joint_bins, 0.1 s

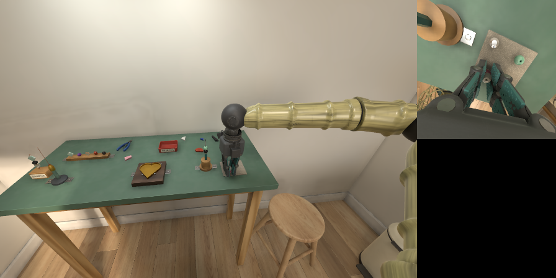R joints 118 50 70 122 107 83 -117, 607 -167 25, 0 0 -100, 8 -100 0, 13. Torso joints 417. Camera 139 -13 468, 84 -12 -53, -14 -99 0

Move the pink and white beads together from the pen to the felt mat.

128 128 128 128 128 128 128 66 128
